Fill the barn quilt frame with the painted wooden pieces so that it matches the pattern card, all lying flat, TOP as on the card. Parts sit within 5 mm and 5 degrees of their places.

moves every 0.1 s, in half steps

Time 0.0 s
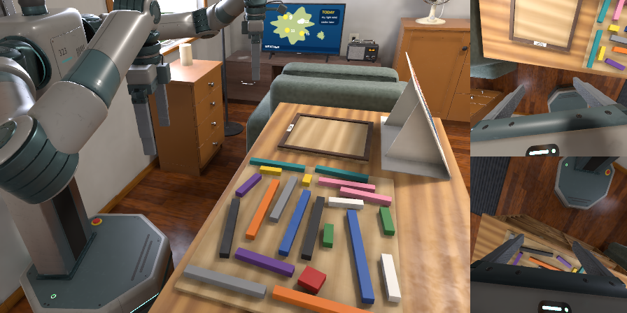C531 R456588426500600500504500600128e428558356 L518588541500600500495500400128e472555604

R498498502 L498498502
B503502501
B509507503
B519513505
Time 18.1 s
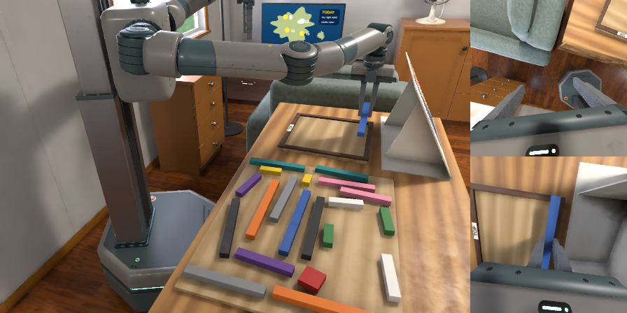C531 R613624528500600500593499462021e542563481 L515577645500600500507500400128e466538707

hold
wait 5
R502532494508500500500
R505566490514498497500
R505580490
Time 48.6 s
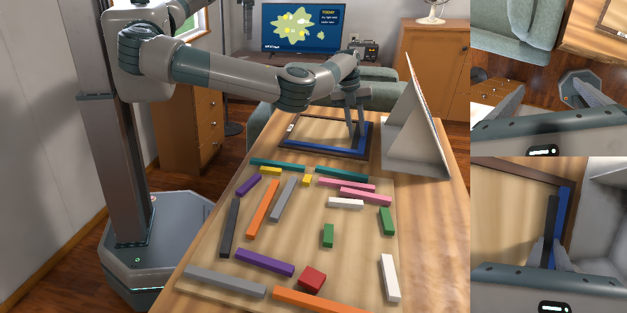C531 R608640523524596490590474464026e537574463 L515577645500600500507500400128e466538707

R492498500
R490486501502500502500
R492468500502498506500
R479450483505498510500
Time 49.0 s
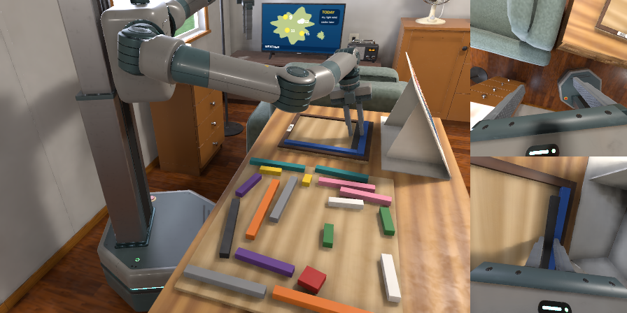C531 R607639523523597491590475464026e537574463 L515577645500600500507500400128e466538707

R450446457505496514500
R418450426505496516504
R401462409505494516500
R395474401505494516500
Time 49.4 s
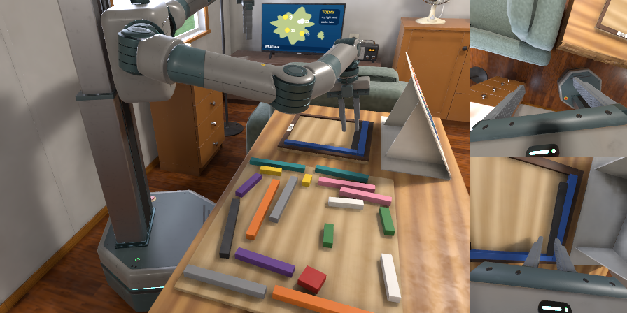C531 R596630513516599494592483466030e533570449 L515577645500600500507500400128e466538707

R393486399505494516500
R393492399505494516500
R393496399505494516500
R393498399507494516500
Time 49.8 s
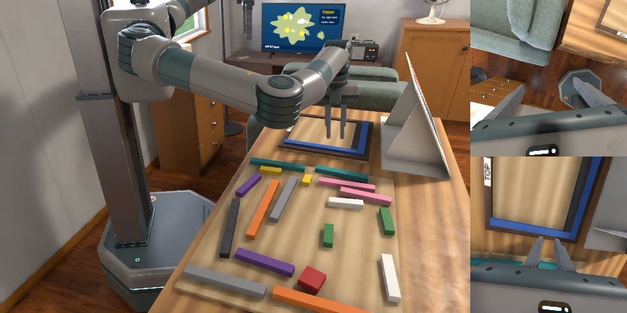C531 R581628498509600497594490469030e523570429 L515577645500600500507500400128e465538708

R393500399507494518500
R393500397505494514500
R395498399503494510500
R395500399500494506500
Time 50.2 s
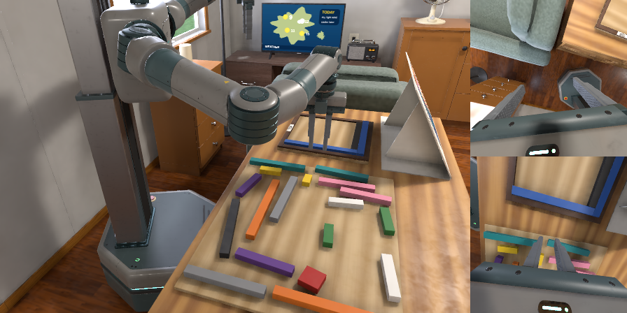C531 R560628478501600500596499472030e507569411 L515577645500600500507500400128e466538707

R397500399500494504500
R397500397500494502500
R397498397500494502500
R397498399500494502500
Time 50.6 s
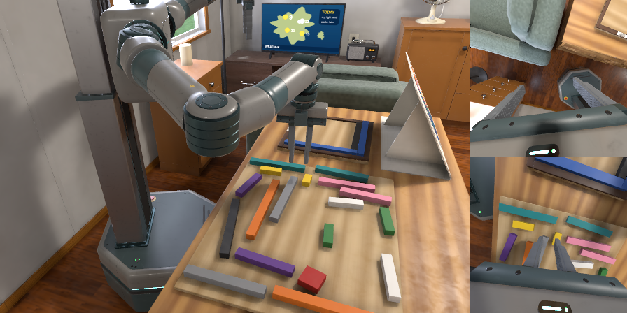C531 R543628460500600500597500476030e487566396 L515577645500600500507500400128e466538707

R397498399500494502500
R399498399500494502500
R399498399500494502500
R399498401500494500500
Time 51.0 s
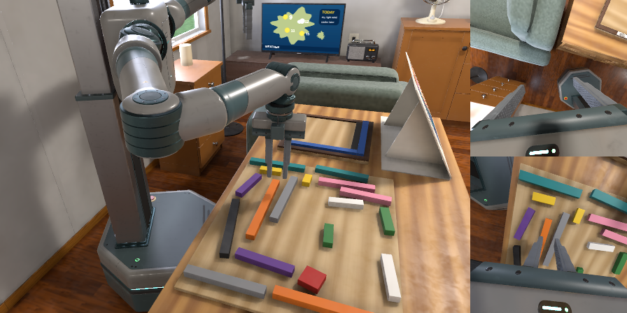C531 R526628442500600501598500480030e462559385 L515577645500600500507500400128e466538707

R397500401500494500500
R399502403500494500500
R403504405500494502500
R411504412498494502500e384452504
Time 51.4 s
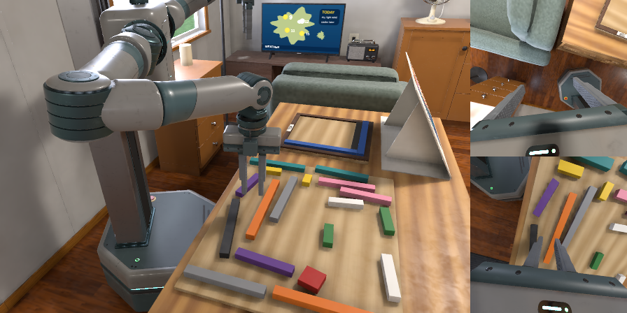C531 R511629427500600501599500483030e436548382 L515577645500600500507500400128e466538707

R424504424498494500500e400462509
R441504441e424474510
R456504458500496500500
R473502475
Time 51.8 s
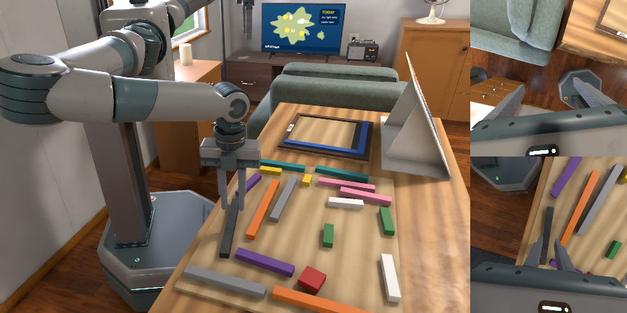C531 R497630414500600500599500486030e421542383 L515577645500600500507500400128e466538707

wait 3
R498498500
hold
hold
R498498502
hold
hold
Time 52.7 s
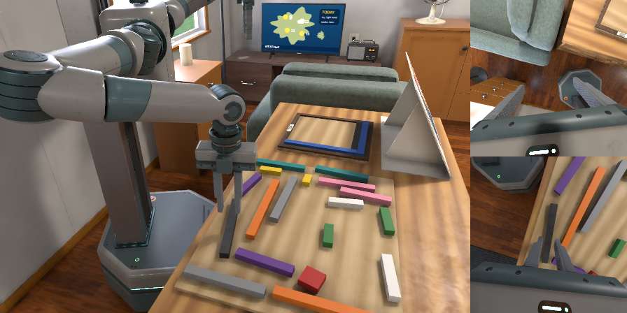C531 R496630412500600500599500487030e419541384 L515577645500600500507500400128e466538707

R500524500
R500548500
R500558500
R498548502
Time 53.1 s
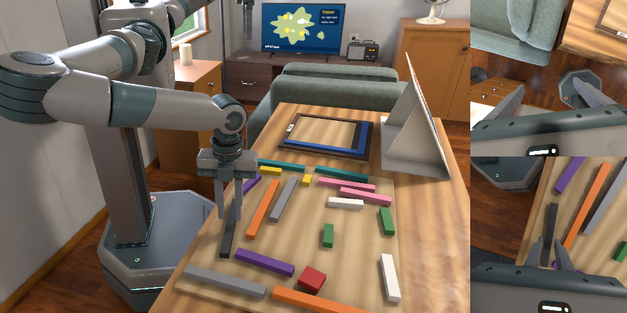C531 R496637412500600500599500487030e421542383 L515577645500600500507500400128e466538707

R498536500
R498526500
R498516500
hold
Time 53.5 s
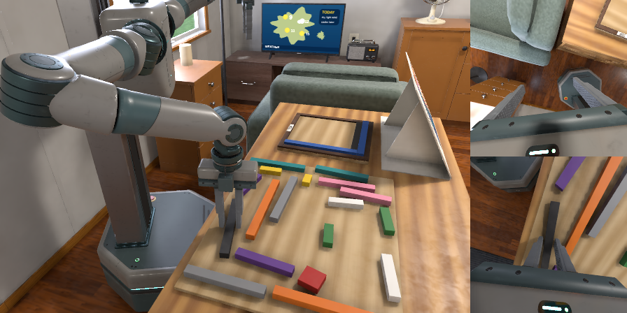C531 R496642412500600500599501487030e423542383 L515577645500600500507500400128e466538707

hold
R498498502498500500488
hold
hold
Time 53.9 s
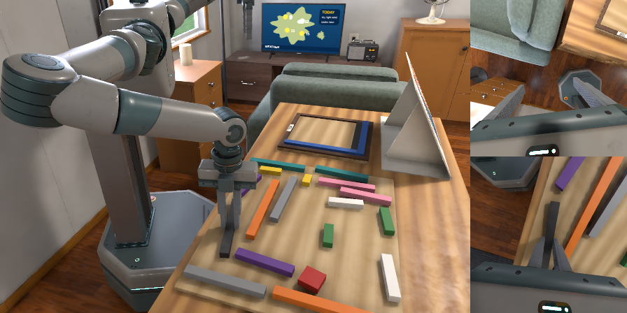C531 R496643412500600500599500487021e424543383 L515577645500600500507500400128e466538707

hold
hold
hold
R498462500
R502426504
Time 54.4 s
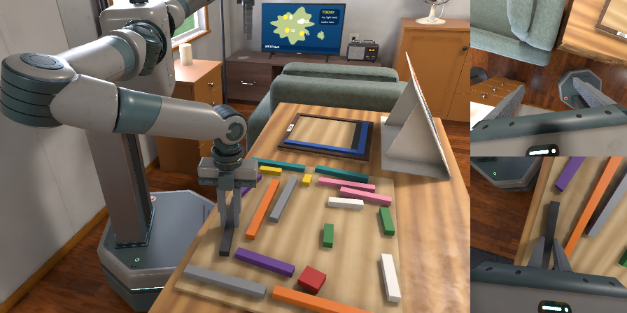C531 R496640412500600500599500487021e423542383 L515577645500600500507500400128e466538707

R515402519500490498500e486500501
R528404541500478500500
R547424564500470500500
R562446583500466500500
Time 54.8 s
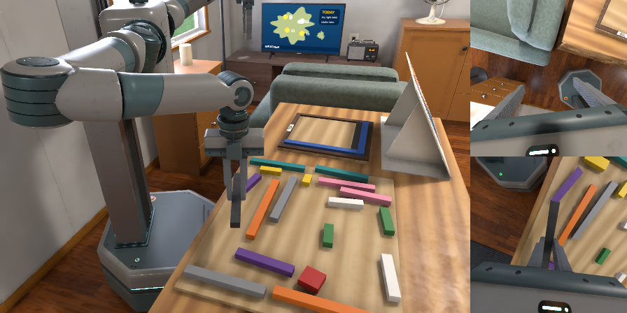C531 R500626418500600499600500497021e425543383 L515577645500600500507500400128e466538707

R571466596502464500500
R575478602502464500500
R577488604500464500500
R577494604500464500500
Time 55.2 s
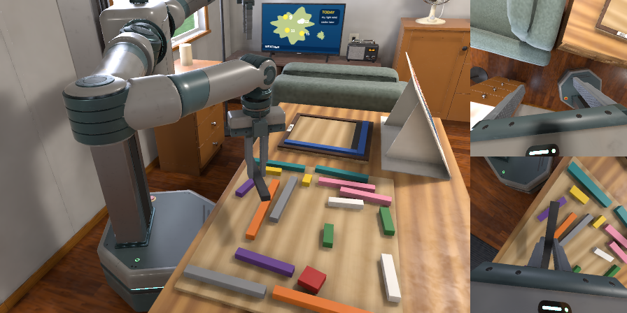C531 R515621437500600500598500521021e446551382 L515577645500600500507500400128e466538707

R578498606500464500500
R578498606502466500500
R578498606500466500500
R577498604500466500500e641534557
